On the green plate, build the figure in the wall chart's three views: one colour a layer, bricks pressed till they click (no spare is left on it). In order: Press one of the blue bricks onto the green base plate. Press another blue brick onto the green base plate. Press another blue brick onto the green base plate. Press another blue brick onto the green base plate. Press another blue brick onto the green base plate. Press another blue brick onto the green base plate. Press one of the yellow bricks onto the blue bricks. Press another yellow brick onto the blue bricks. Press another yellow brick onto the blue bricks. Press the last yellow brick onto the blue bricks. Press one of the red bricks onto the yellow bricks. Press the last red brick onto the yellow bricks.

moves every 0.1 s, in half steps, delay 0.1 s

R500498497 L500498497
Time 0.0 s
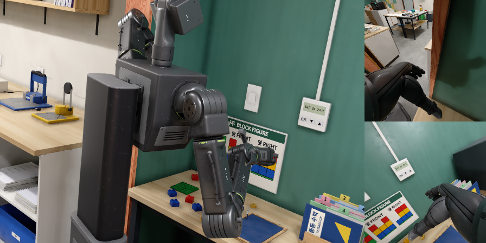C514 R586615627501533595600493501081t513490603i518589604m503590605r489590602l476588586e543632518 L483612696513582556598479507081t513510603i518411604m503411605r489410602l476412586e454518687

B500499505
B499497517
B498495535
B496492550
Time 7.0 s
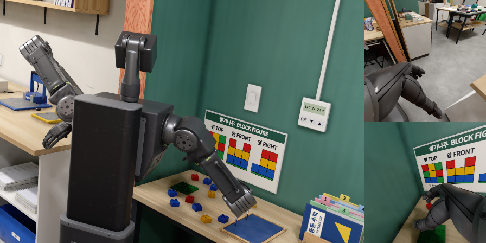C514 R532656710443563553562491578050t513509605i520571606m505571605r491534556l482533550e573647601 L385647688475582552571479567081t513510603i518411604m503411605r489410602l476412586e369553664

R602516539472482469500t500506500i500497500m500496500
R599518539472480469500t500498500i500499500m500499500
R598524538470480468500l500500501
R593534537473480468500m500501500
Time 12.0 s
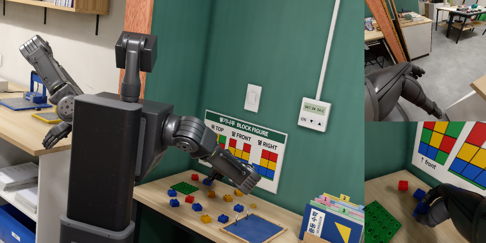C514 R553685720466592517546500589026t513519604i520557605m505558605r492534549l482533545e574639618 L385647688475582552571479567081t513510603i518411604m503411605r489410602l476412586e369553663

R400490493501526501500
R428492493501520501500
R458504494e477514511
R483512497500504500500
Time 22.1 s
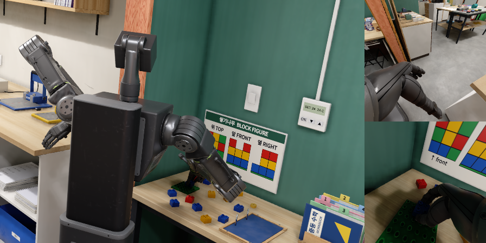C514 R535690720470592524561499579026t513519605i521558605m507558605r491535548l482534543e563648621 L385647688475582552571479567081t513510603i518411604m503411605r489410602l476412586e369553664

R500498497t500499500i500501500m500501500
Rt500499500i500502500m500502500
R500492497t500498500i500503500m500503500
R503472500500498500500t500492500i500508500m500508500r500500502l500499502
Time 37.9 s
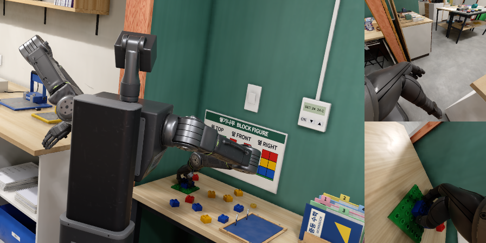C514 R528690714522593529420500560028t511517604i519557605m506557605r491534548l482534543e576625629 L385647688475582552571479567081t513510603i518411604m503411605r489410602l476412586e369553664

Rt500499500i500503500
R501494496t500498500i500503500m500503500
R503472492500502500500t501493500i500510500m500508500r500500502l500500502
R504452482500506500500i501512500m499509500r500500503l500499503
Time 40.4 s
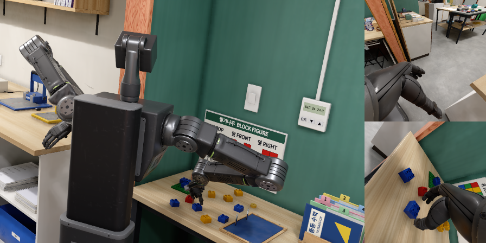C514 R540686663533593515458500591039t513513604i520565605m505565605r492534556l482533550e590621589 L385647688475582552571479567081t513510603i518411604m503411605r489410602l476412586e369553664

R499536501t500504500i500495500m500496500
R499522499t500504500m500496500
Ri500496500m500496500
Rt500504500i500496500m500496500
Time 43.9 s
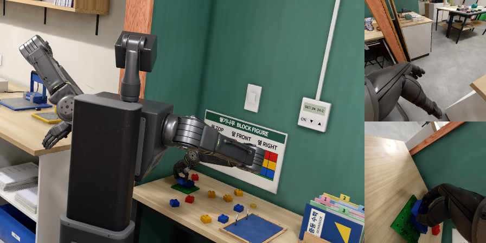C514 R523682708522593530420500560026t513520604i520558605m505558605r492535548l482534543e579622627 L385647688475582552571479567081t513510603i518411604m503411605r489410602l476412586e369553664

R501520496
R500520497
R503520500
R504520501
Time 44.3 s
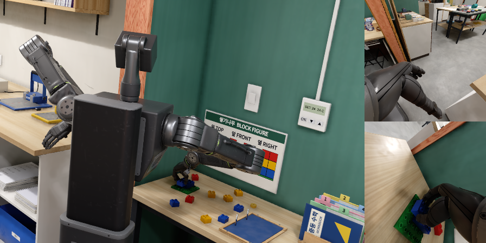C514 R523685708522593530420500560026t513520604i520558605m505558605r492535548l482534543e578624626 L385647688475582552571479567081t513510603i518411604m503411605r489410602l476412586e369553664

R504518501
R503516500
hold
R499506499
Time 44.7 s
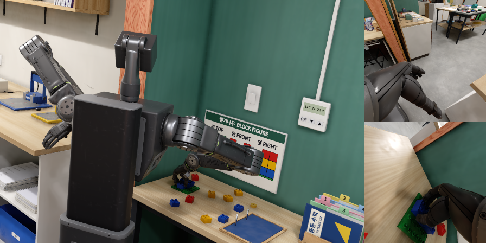C514 R524688708522593530420500560026t513520604i520558605m505558605r492535548l482534543e578625626 L385647688475582552571479567081t513510603i518411604m503411605r489410602l476412586e369553664

R497502500
R496504501
R497512500
R499520499
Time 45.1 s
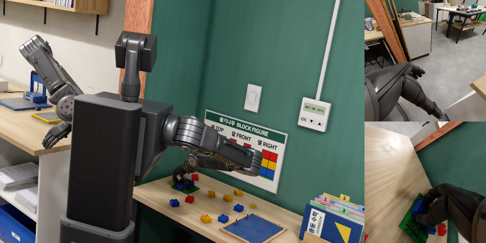C514 R524689708522593530420500560026t512520604i520558605m505558605r492535548l482534543e577625627 L385647688475582552571479567081t513510603i518411604m503411605r489410602l476412586e369553664

R500522497
hold
hold
Rt505530489m500487496r500501499l500501499
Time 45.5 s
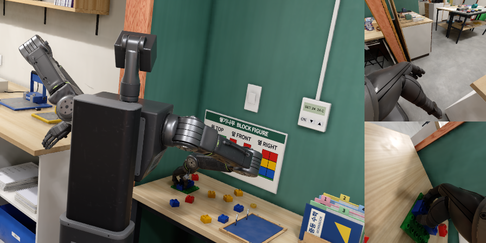C514 R523690708522593530420499560026t512519604i520557605m505558604r492535548l482534543e577626627 L385647688475582552571479567081t513510603i518411604m503411605r489410602l476412586e369553664

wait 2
R501506499t502516496i499493498m500493497
R501500499t499500500i500499500m499500500r500499501l500499501
R501498499t500499500i500501500m500501500
Rt500499500i500502500m500502500
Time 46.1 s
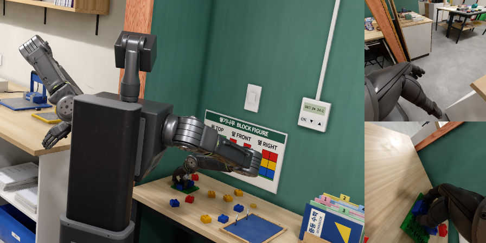C514 R523690708522593530420499560027t512518604i519557605m505558605r492535547l482535543e577626627 L385647688475582552571479567081t513510603i518411604m503411605r489410602l476412586e369553664

Rt500499500i500503500m500502500
R501494496t500498500i500503501m500503500
R500474494499502501500t500492499i500510500m500508500r500500502l501499502
R499454490496504504500t501493500i500512500m500508500r500500505l501499503
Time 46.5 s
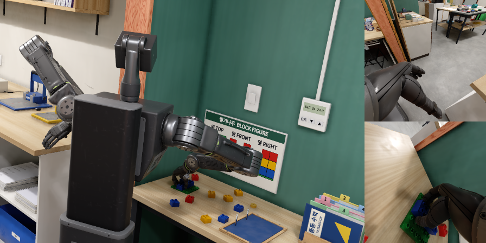C514 R524689708522593530420500560033t512515604i519561605m505561605r492534548l481534543e577625627 L385647688475582552571479567081t513510603i518411604m503411605r489410602l476412586e369553664

R497452472490512513500i500507500
R494464452484518521500t501499500r500500502
R493482436480524528500i500499500r500500502l500500503
R493492431476526530500
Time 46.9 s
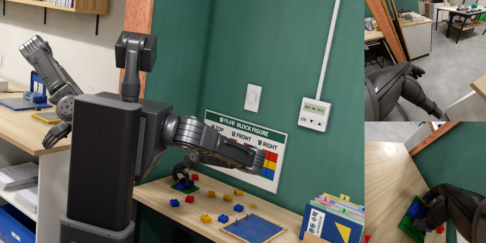C514 R523683703516596523424497565047t513509604i519570605m505568605r492534552l482533546e581623622 L385647688475582552571479567081t513510603i518411604m503411605r489410602l476412586e369553664

R493496431476526530500
R491498429476526530500r500500502l500500501
R491500429476526530500l500500501
R493500428476526530500e520494455
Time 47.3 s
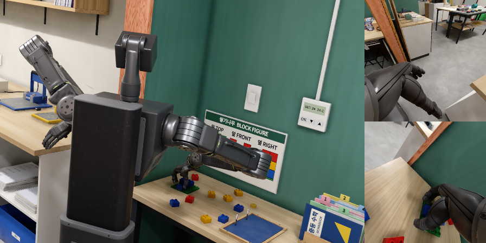C514 R521682691501600508436495577046t513510604i519569605m505568605r492534555l482533549e584624614 L385647688475582552571479567081t513510603i518411604m503411605r489410602l476412586e369553664

R493500428477526531500
R493500428477526531500
R491502429476526533500
R493502431476524530500
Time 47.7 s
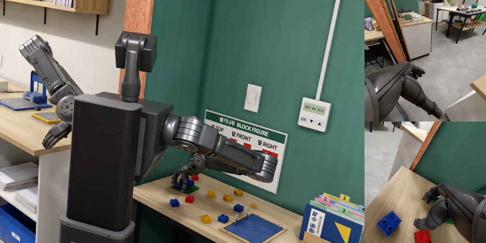C514 R519682680486599497448495585046t513510604i519569605m505568605r492534555l482533550e587623608 L385647688475582552571479567081t513510603i518411604m503411605r489410602l476412586e369553663

R494498438479522527500
R494496446482518521500
R494502466489512514500
R497512483
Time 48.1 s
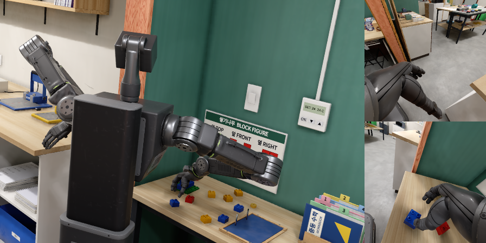C514 R518682669469594488461499592046t513510604i519569605m505568605r492534555l482533550e589621599 L385647688475582552571479567081t513510603i518411604m503411605r489410602l476412586e369553664

R499512493
R500508497499500501500
hold
hold
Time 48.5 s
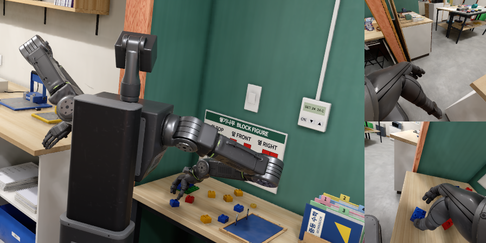C514 R517683668466593486463500593046t513510604i519569605m505568605r492534555l482533550e589622598 L385647688475582552571479567081t513510603i518411604m503411605r489410602l476412586e369553664

hold
R499518499t500503500i500497500m500498500
R499536499t500506500i500495500m500496500
R500544497m500496500
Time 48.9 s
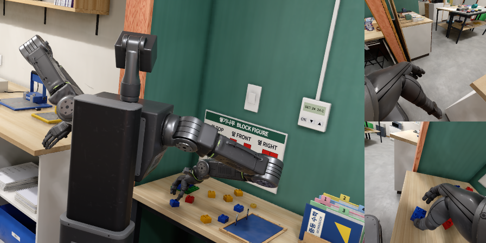C514 R517686668466593486462500593042t513512604i519567605m505567605r492534555l482533550e588623599 L385647688475582552571479567081t513510603i518411604m503411605r489410602l476412586e369553664

R501536499t500504500i500495500m500496500
R501522499t500504500i500496500m500496500
Ri500496500m500496500
R499502499t500503500i500496500m500496500
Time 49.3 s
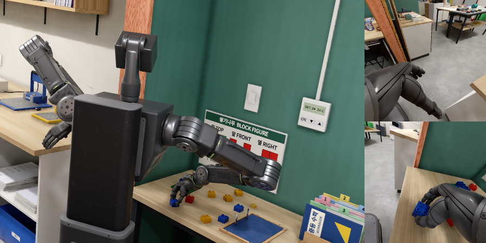C514 R517691668466593486462500593032t513517604i519561605m505562605r492534555l482533550e588625599 L385647688475582552571479567081t513510603i518411604m503411605r489410602l476412586e369553664

Rt500503500i500496500m500496500
Rt500499500i500496500m500496500
Rt500504500i500499500m500499500
Rt501516496i500494498m500495498r500500498l500500499
Rt502528491i499489497m500490496l500500498
Rt503529490i499487496m500487495r500500497l501500498
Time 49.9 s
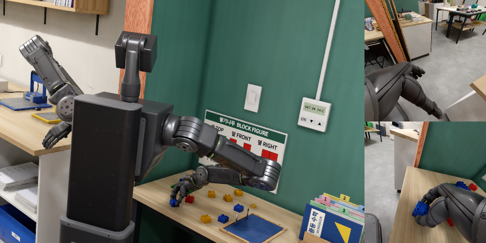C514 R517691668466593486463500593027t513519604i520559605m505559605r492534554l482533549e588625599 L385647688475582552571479567081t513510603i518411604m503411605r489410602l476412586e369553664

Rt503528490i498485496m500486495l501500498
Rr500500498l501500498
Rr500500498
R500498500m499486495r499500498l500500498
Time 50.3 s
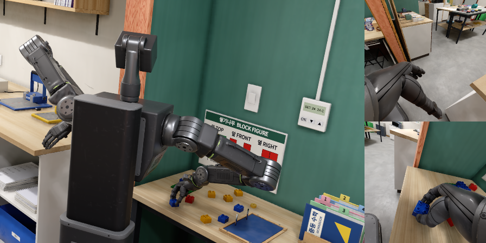C514 R517691668466593486463500593026t513520604i520558605m506559605r492534552l483533547e588625599 L385647688475582552571479567081t513510603i518411604m503411605r489410602l476412586e369553664

hold
Rr500500498l500500498
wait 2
R499478501500508500500r500501498l500501499
R500458506500518500500
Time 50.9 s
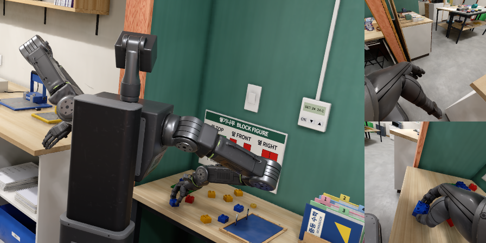C514 R517691668466593486463500593026t513520604i520558605m505559605r492534549l482533544e588625599 L385647688475582552571479567081t513510603i518411604m503411605r489410602l476412586e369553664

R500446523500530500500
R500450542500540500500
R500462562500546500500
R500476574501550501500r499501499l500501499
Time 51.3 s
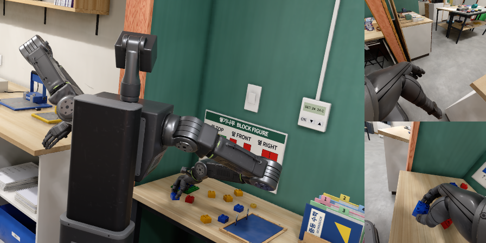C514 R517684671465593491476500597026t513520604i520558605m505558605r492535547l482534543e588625598 L385647688475582552571479567081t513510603i518411604m503411605r489410602l476412586e369553664

R502488578503550500500
R500496579501550499500e468542547
R500498579501550499500
R500498579500550500500
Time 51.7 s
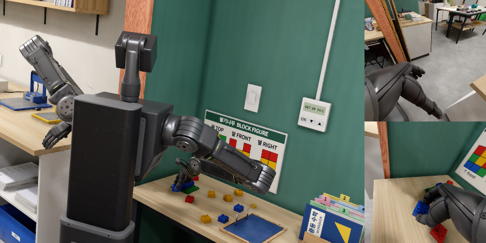C514 R517681686463593502507500600026t513520604i520558605m505558605r491536547l482535542e582633607 L385647688475582552571479567081t513510603i518411604m503411605r489410602l476412586e369553664

R499498581500550500500
R499500581500550500500
R499500581501550499500
R499500578501548499500
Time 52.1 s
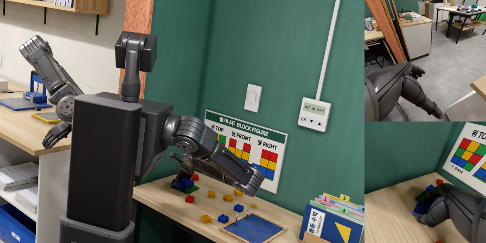C514 R517681700465593512535501594026t513520604i520558605m505558605r491536547l482535542e573640616 L385647688475582552571479567081t513510603i518411604m503411605r489410602l476412586e369553664

R499494569501544499500
R499492558501536499500
R499498538501524499500e469506537
R500510517
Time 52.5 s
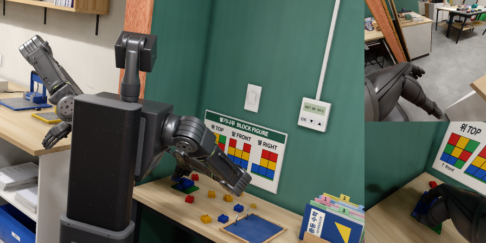C514 R518680711469593520555501583026t513520604i520558605m505558605r491536547l482535542e566643623 L385647688475582552571479567081t513510603i518411604m503411605r489410602l476412586e369553664

R501512504
hold
hold
hold
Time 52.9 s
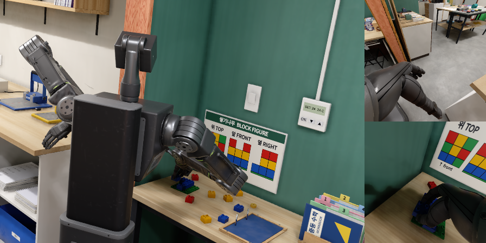C514 R518682714471593522560500580026t513520604i520558605m505558605r491536547l482535542e564644625 L385647688475582552571479567081t513510603i518411604m503411605r489410602l476412586e369553663

R500506497501502499500
R501512496
R501520496
R501522496500502500500
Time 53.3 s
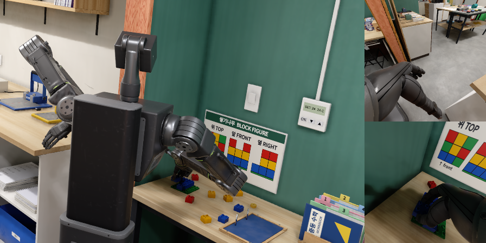C514 R518683713471593523560499580026t513520604i520558605m505558605r491536547l482535542e564644625 L385647688475582552571479567081t513510603i518411604m503411605r489410602l476412586e369553663

R503522494
R504520493
R504518493
R503516494
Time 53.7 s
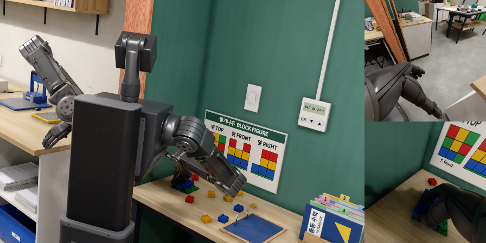C514 R518687713472593523561499579026t513520604i520558605m505558605r491536547l482535542e563646624 L385647688475582552571479567081t513510603i518411604m503411605r489410602l476412586e369553663

R501510499
R503504500
R504502501
R504504501
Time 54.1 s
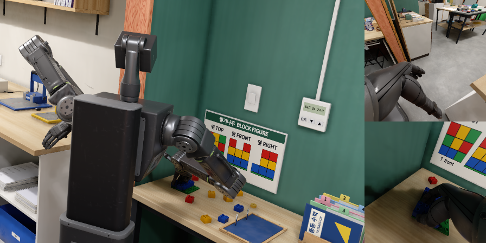C514 R518688713471593523561499579026t513520604i520558605m505558605r491536547l482535542e563646624 L385647688475582552571479567081t513510603i518411604m503411605r489410602l476412586e369553663

R503512500
R501520499
R500520497
R500518497500500500500
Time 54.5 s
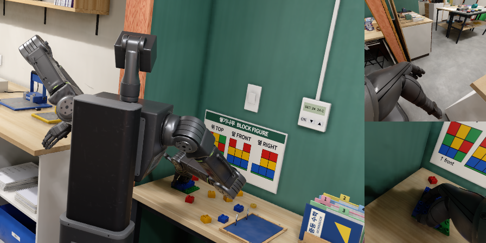C514 R519690713471593523561499579026t514520604i520558605m506558605r491536547l482535542e563647623 L385647688475582552571479567081t513510603i518411604m503411605r489410602l476412586e369553664

hold
hold
R501506499t502522493i499489497m499489496
R501498499t501508498i500496499m500496499
Rt500499500i500501500m500501500
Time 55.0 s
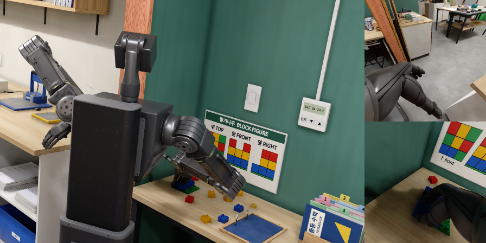C514 R519690713471593523561499580027t514519604i520558605m506558605r491536547l482535542e563647623 L385647688475582552571479567081t513510603i518411604m503411605r489410602l476412586e369553664

R499498499t500499500
R499496499t500499500i499502500m500502500
R500492497t500499500i500503500m500503500
R503466497t500494500i500506500m500506500r500500501l500499501
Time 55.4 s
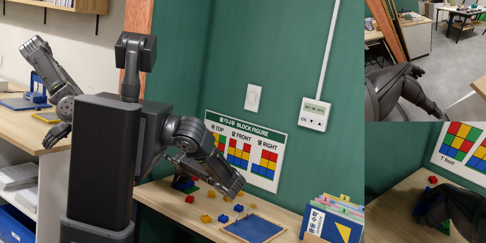C514 R519689713471593523561499579031t514517604i520561605m506561605r491536547l482535542e563647623 L385647688475582552571479567081t513510603i518411604m503411605r489410602l476412586e369553663

R510442493t499492500i500508500m499510500r500498503l501498502e521476504
R542440474i500506500m499507500r500499505l500499503e545468480
R579458452t499497500r500499503l501498504e569462448
R609478433r500500502l500499505e582458418
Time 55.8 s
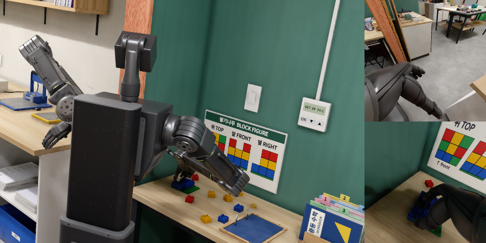C514 R524681710472593523561499579047t513510604i520568605m505569605r491534551l482533546e569643620 L385647688475582552571479567081t513510603i518411604m503411605r489410602l476412586e369553663

R620492425r500501503
R623496425500498500500r500500503
R623500425r500500503l501500501
R622500426l501500501
